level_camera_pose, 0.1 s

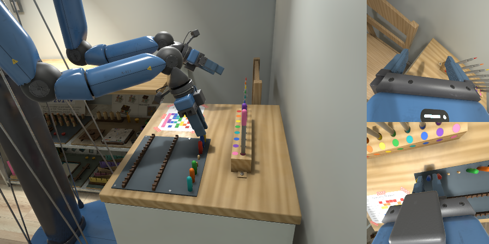R 19 403 688, 33 94 -8, -22 0 -97, 24. L 98 323 986, 84 54 -1, 18 -29 -94, 94. Base. Camera 1273, -4 48 88, 100 9 0
R505601422533594492478500403024 L524581497584554499518471406094 B500500500

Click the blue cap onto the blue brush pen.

R505603422
